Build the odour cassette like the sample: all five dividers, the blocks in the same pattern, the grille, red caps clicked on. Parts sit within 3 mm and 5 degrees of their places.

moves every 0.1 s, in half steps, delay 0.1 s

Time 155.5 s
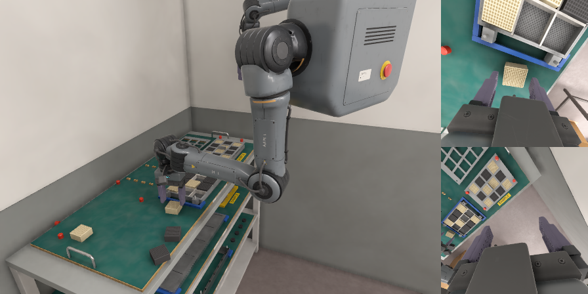C524 R532569584500600500581500558094e601483562 L452655465500600500597500474063e528606418

L500516500
L500510500
L500506500
hold
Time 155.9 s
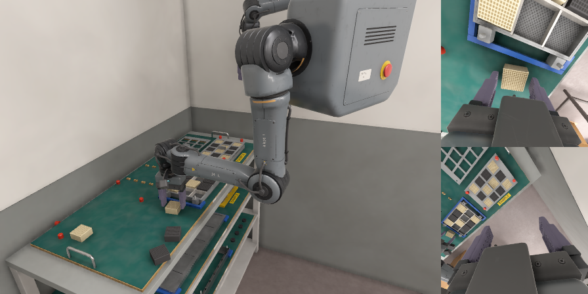C524 R532569584500600500581500558094e601483562 L452658465500600500597500475063e528606417

hold
L500500500500500500478
hold
hold
hold
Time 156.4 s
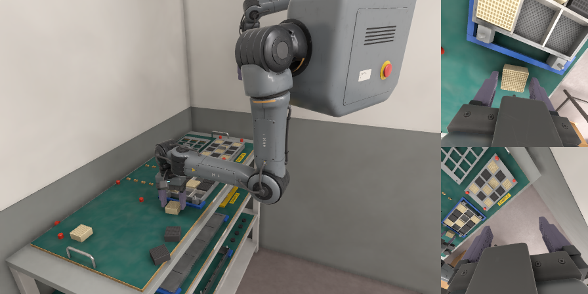C524 R532569584500600500581500558094e601483562 L452658465500600500597500475058e528606417

hold
hold
L500500500501500501493
L500500500501500501504
L500500500
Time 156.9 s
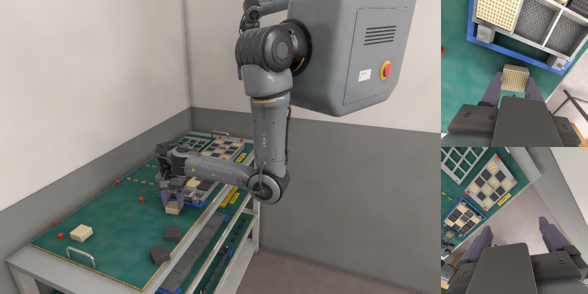C524 R532569584500600500581500558094e601483562 L452658465500600500597500475046e528606416

hold
hold
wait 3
L500488500
L501474501
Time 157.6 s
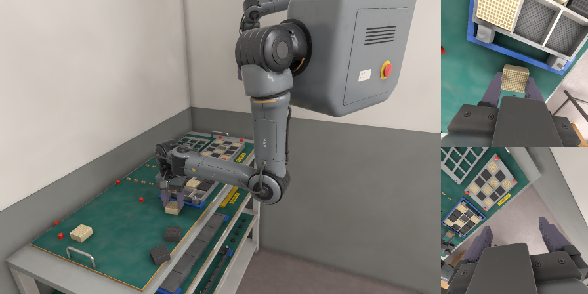C524 R532569584500600500581500558094e601483562 L452658464500600500597500475046e528606416

L504458504
L509448508499502499500
L526452523499506499500
L543468539500512500500
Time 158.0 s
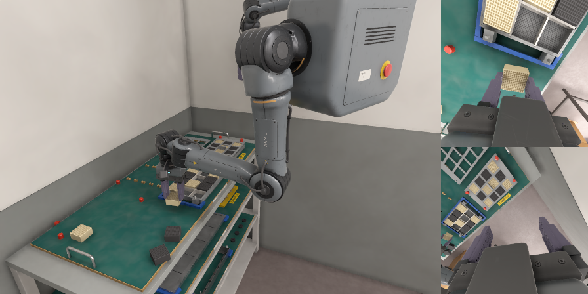C524 R532569584500600500581500558094e601483562 L454648466500600500597500474046e529606418

L562486552500516500500
L569496559501516499500
L562506555501514499500
L550514544500512500500
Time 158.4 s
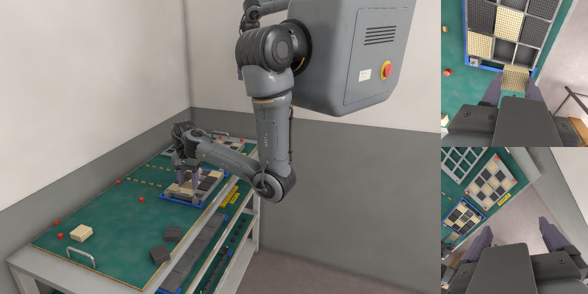C524 R532569584500600500581500558094e601483562 L467645478500600500593500463046e532605417

L531522526500508500500
L513528512
L504524504
L501516501
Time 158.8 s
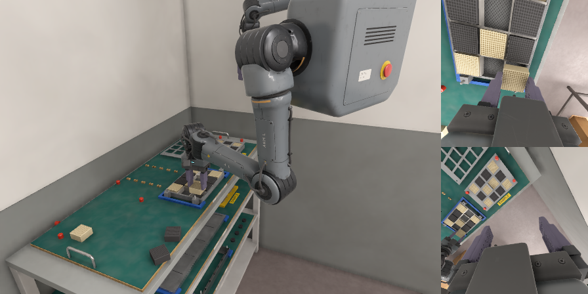C524 R532569584500600500581500558094e601483562 L473651483500600500591500459046e531606415

hold
hold
hold
L499502499
L500506497499502499500
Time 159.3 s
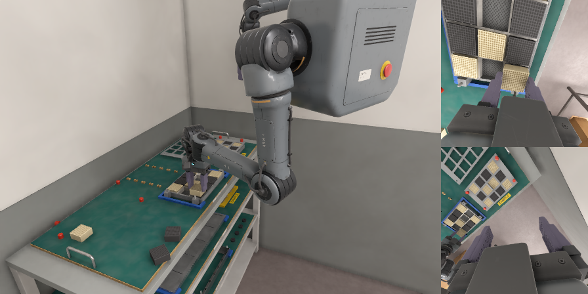C524 R532569584500600500581500558094e601483562 L473652483500600500591500459046e531606415

L500508497
L500510500500500500500
L500520500
L500526500
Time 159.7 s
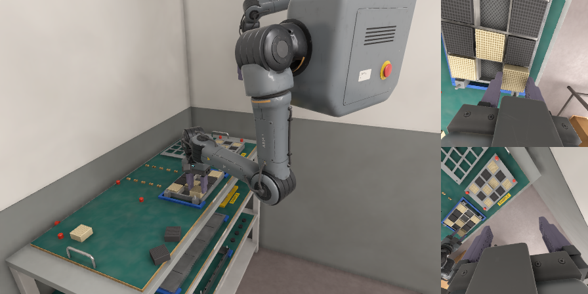C524 R532569584500600500581500558094e601483562 L473655483500600500591500458046e531606414

L500518500
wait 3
L500500500500500500510
L500500500500500500509
hold
hold
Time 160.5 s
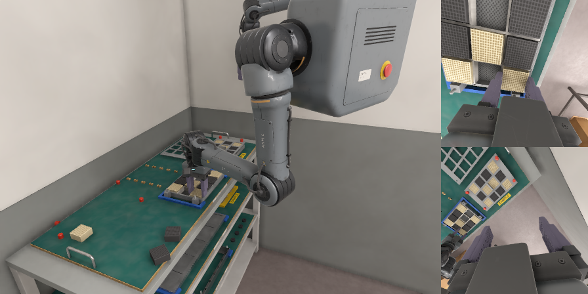C524 R532569584500600500581500558094e601483562 L473657483500600500591500458046e530606413

hold
hold
L500494500500500500508
L500482500
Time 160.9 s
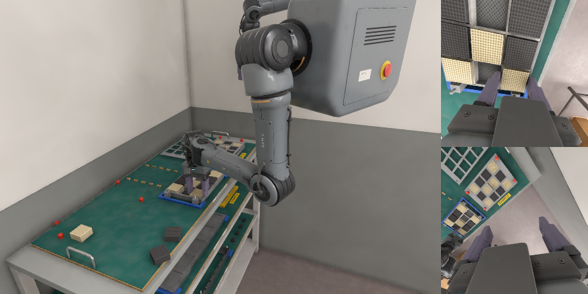C524 R532569584500600500581500558094e601483562 L473657483500600500591500458055e530606414

L498470491500498500500
L491462478497496500500
L486466454496490501500
L477478429491484502500
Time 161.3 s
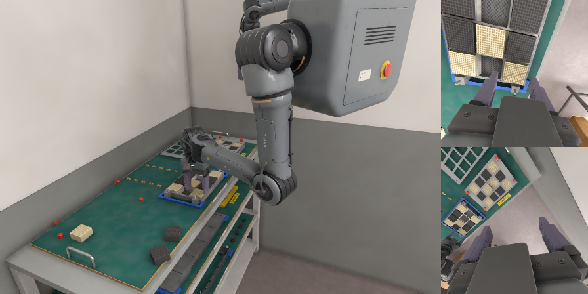C524 R532569584500600500581500558094e601483562 L472650479500600499592500461063e533605413

L471492410489482502500
L468498403489480502500
L466500402489478502500
L468500400489478502500
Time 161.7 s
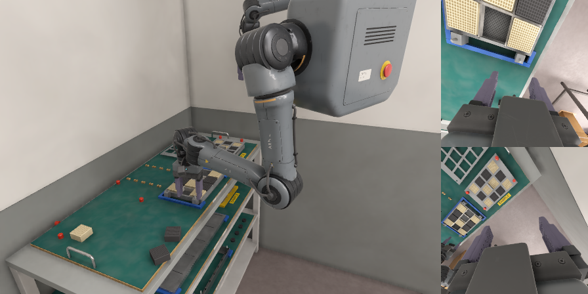C524 R532569584500600500581500558094e601483562 L466649459499600491597499475063e535604407

L469500402489478502500
L469500402490480504500
L471504413490482504500
L477512432491484502500
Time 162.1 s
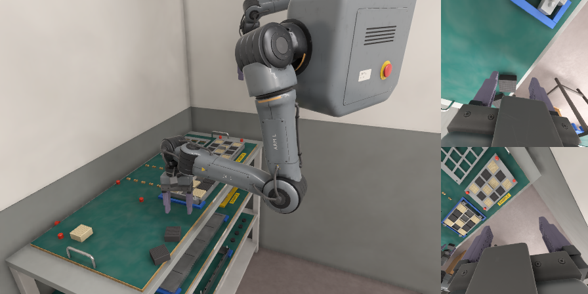C524 R532569584500600500581500558094e601483562 L459649438499599483600499491063e536603401

L484518455493490501500
L494518478
L499514493
hold
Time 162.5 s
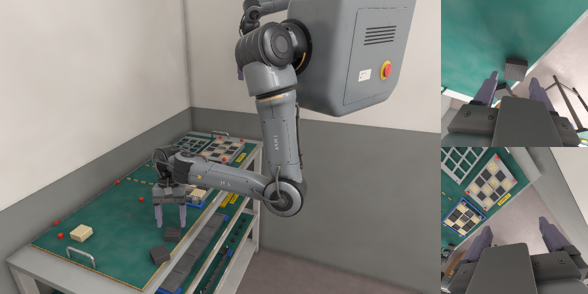C524 R532569584500600500581500558094e601483562 L456652429500598479600499497063e536603399

hold
hold
L500506500500498500500
L501512499500496500500
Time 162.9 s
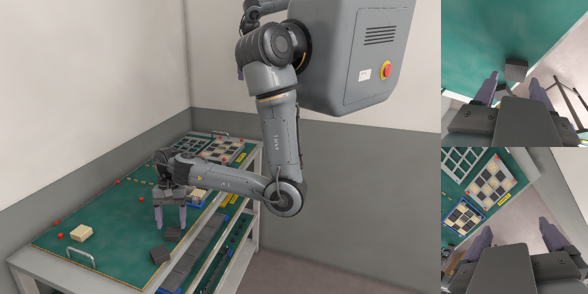C524 R532569584500600500581500558094e601483562 L456653429500598479600500497063e536603398

L502516496500496500500
L502520496
L502516496500498500500
L500510497
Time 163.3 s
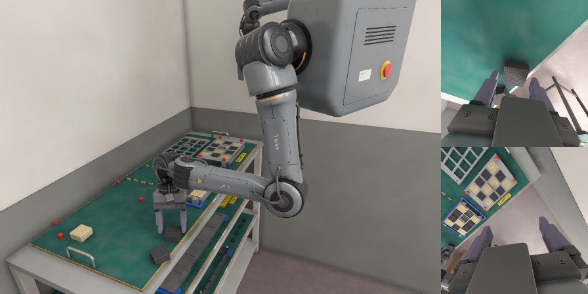C524 R532569584500600500581500558094e601483562 L456657428500598479600499499063e536603398

L500506500
L500502500
hold
L500500500500500500478
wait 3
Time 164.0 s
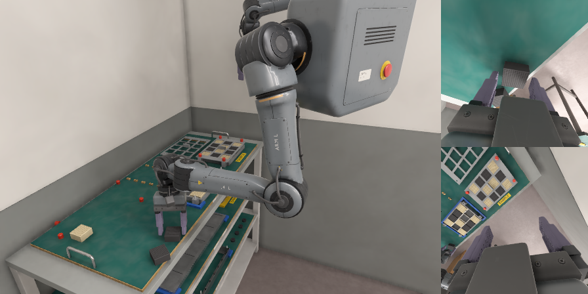C524 R532569584500600500581500558094e601483562 L456658428501598479600499500063e536603397

hold
hold
hold
hold
L500486500500500500493
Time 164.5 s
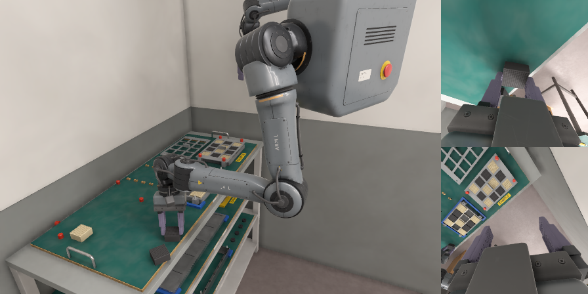C524 R532569584500600500581500558094e601483562 L456658428501598479600499500046e536603397

L500470500500500503504
L499452508501496507500
L502444517502494511500
L504460531506490513500
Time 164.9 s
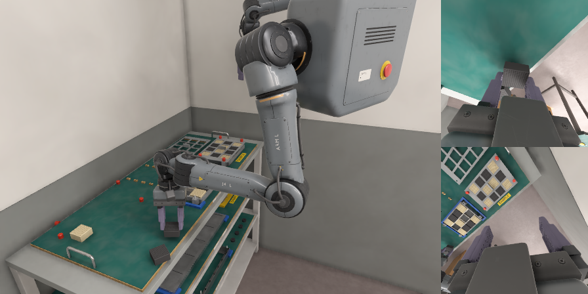C524 R532569584500600500581500558094e601483562 L456651429498598480600502501046e536602397

L506480540508486515500
L506490546509486516500
L504492544510486515500
L508496549511484509500
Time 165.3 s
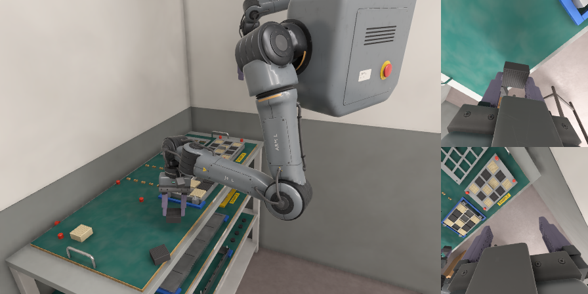C524 R532569584500600500581500558094e601483562 L457645438487598485598515512046e535601392

L511498554514482506500
L511500557514482506500
L512500556512484505500
L511500554511484501500
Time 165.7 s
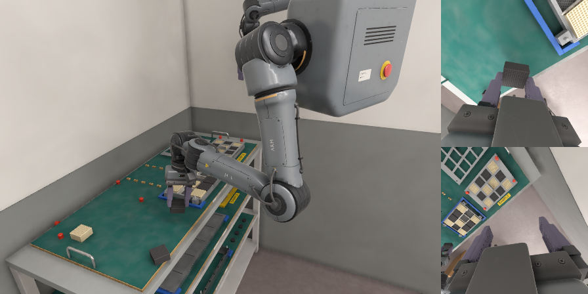C524 R532569584500600500581500558094e601483562 L459645449484598491595518525046e533601391

L512500556512482495500
L515500556512482495500
L514500555510484496500
L512500553509484495500
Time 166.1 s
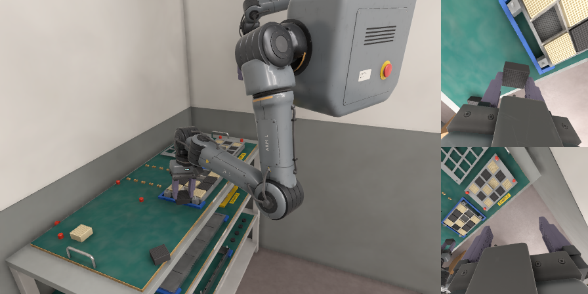C524 R532569584500600500581500558094e601483562 L463645463486599498591514540046e530603398

L514500555507482493500
L514500557507484493500
L514500555507484493500
L514500555509482492500
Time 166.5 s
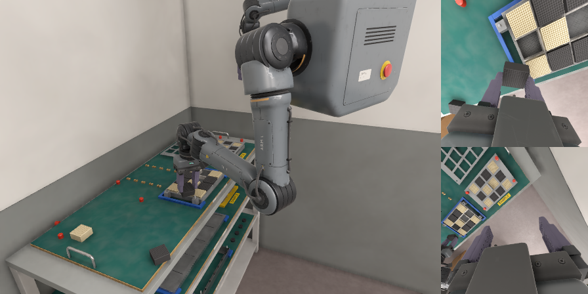C524 R532569584500600500581500558094e601483562 L465645473490599502586508551046e528605403

L514500555507482493500
L514498555507482493500
L512500553506484492500
L514500555506484492500
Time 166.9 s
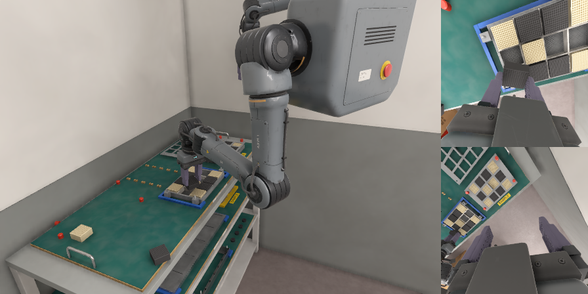C524 R532569584500600500581500558094e601483562 L468645485495600506578500562046e526606412

L514498555505482493500
L514500555503482492500
L512500553503484492500
L512500553502482493500
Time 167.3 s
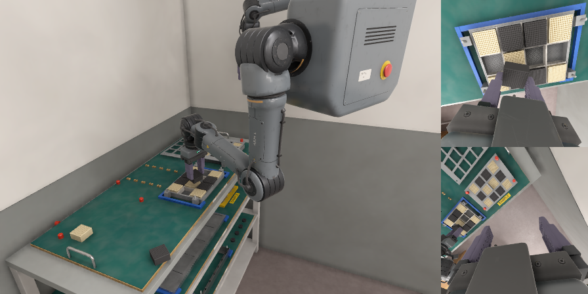C524 R532569584500600500581500558094e601483562 L472645499501600510568492573046e524606423

L514500552498482491500
L515498553498482489500
L512498553499484490500
L513502548495484491500
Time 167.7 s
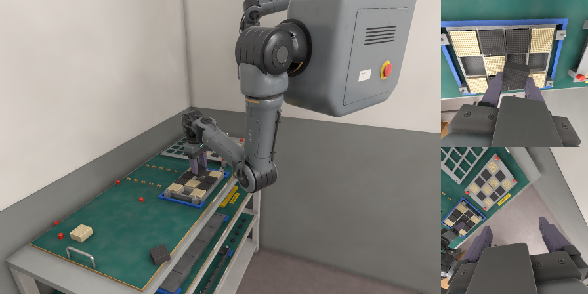C524 R532569584500600500581500558094e601483562 L475645511507599509556488582046e520605433

L512504540489486491500
L510504539486486491500
L512506538486486491500
L510516526485488489500
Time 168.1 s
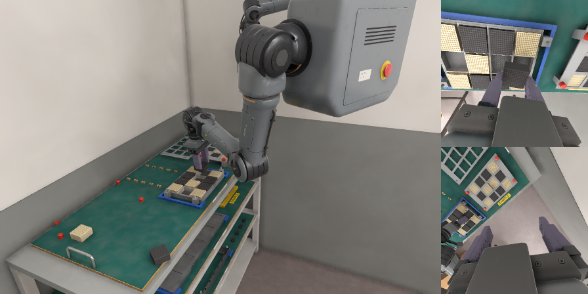C524 R532569584500600500581500558094e601483562 L477646520513599502546492588046e515602443

L508526515484494491500
L504526507486496494500
L501518501493498498500
hold
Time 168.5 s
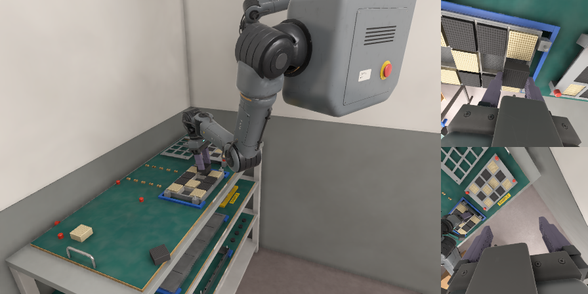C524 R532569584500600500581500558094e601483562 L479651523519598492541499591046e512599449

hold
hold
hold
L499504501499500499500
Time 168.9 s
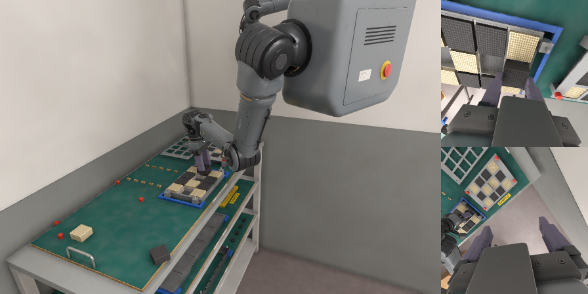C524 R532569584500600500581500558094e601483562 L479651523519598492541500591046e512599449

L499506501
L499508501
L500510500
L500520500
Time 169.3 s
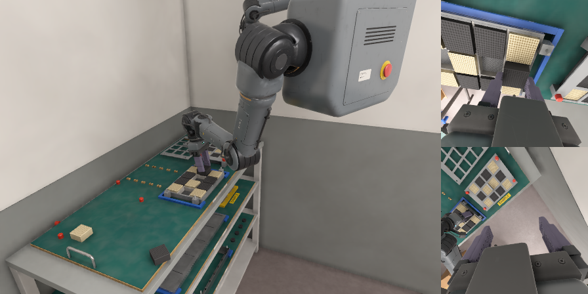C524 R532569584500600500581500558094e601483562 L478653523519598491541500591046e512599450

L500526500
L500518500
hold
hold
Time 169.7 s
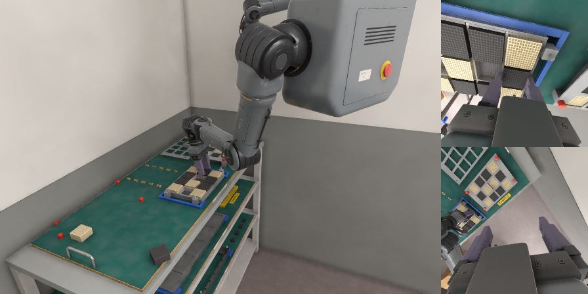C524 R532569584500600500581500558094e601483562 L478657523519598491541500591046e513599450

hold
L500500500500502500510
L500500500500502500509
hold
hold
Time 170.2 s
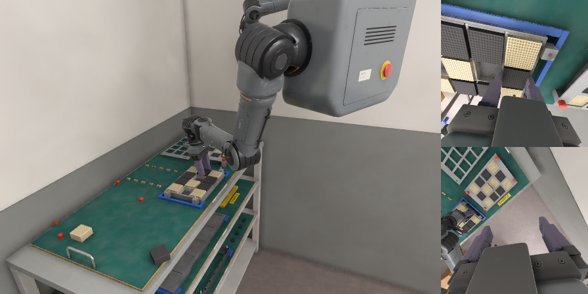C524 R532569584500600500581500558094e601483562 L478657523519598491542500591046e513599450

hold
hold
L500494500500500500508
L500482500
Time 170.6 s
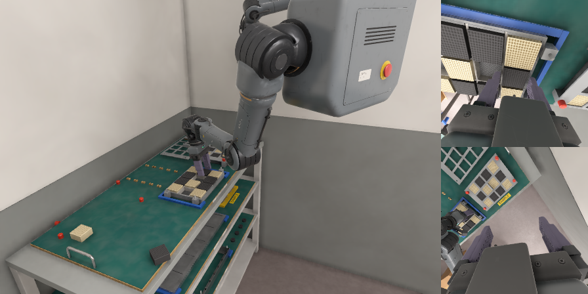C524 R532569584500600500581500558094e601483562 L478657523519598491542500591055e513599450

L491470492
L476462479501500501500
L457470461505500506500
L437486444508500509500
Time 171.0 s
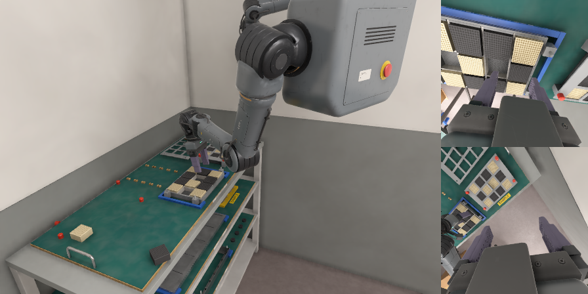C524 R532569584500600500581500558094e601483562 L475650520518598493542499591063e512600448

L426496432509500510500
L419498430511498512500
L419500430511498512500
L418502428508500512500
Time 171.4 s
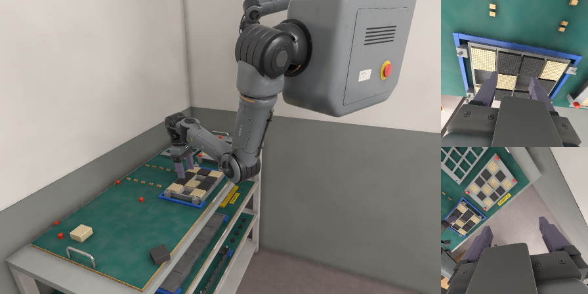C524 R532569584500600500581500558094e601483562 L456649503509600501541495591063e511603435

L419500427504500510500
L419500427501500510500
L419500427499500508500
L421500426498500507500
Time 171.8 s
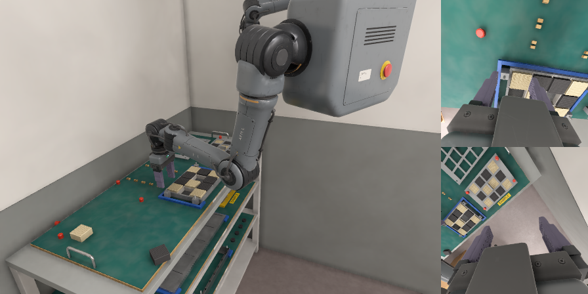C524 R532569584500600500581500558094e601483562 L438649487502600503542496591063e508604430

L421500426497500505500
L421500426
L421500426497500503500
L422500427
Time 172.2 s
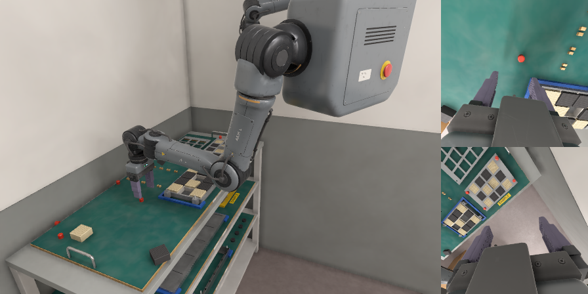C524 R532569584500600500581500558094e601483562 L420649471499600502542499591063e501603428

L424500426496500501500
L422498427496500498500
L421498426
L422498427499500499500
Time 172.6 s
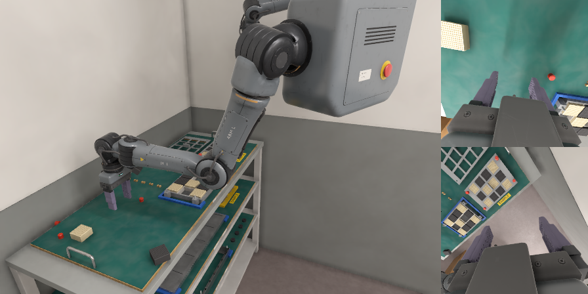C524 R532569584500600500581500558094e601483562 L403649454500600500542500591063e489599427

L424500426
L424500426
L430504433
L444514448501498501500
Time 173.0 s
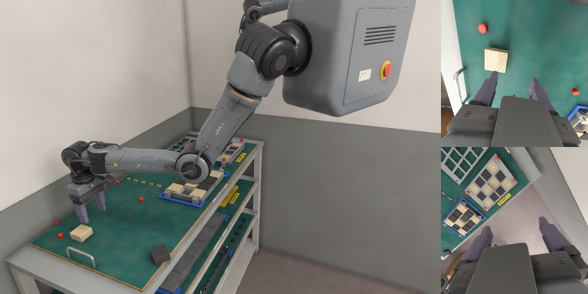C524 R532569584500600500581500558094e601483562 L388649440501600499542500591063e479594425

L464518465
L483518483
L495514494
hold
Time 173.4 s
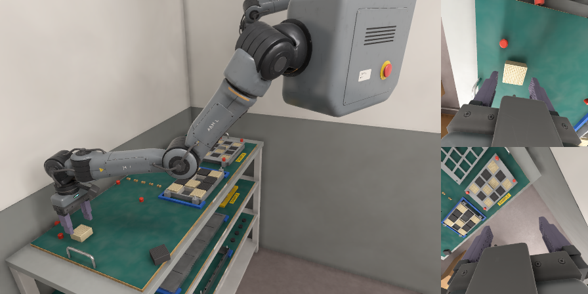C524 R532569584500600500581500558094e601483562 L381653434501600500541500591063e471589423

L501502501
hold
hold
L500500500
hold
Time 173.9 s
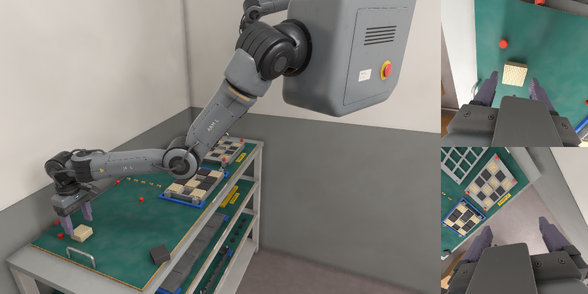C524 R532569584500600500581500558094e601483562 L381653434500600500541500591063e471589423

L500504500
L500510500
L500516500
L500520500
L500518500
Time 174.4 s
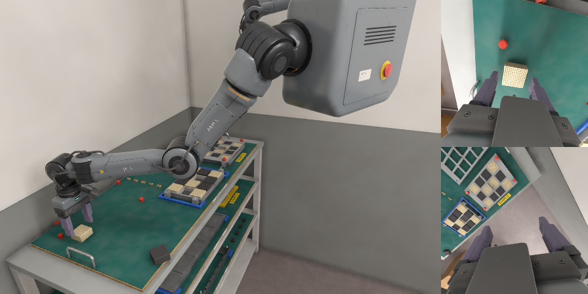C524 R532569584500600500581500558094e601483562 L381656434500600500541500591063e470588423

L500510500
L500504500
hold
L500502500500500500478
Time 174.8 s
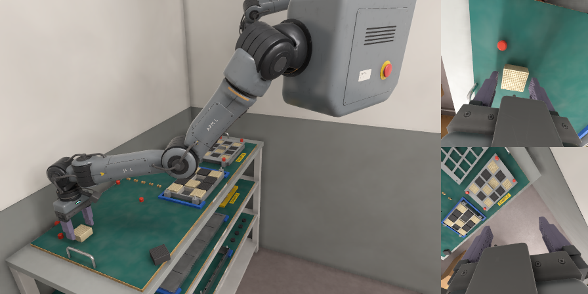C524 R532569584500600500581500558094e601483562 L381658434500600500541500591063e470588423

hold
hold
L500498500
hold
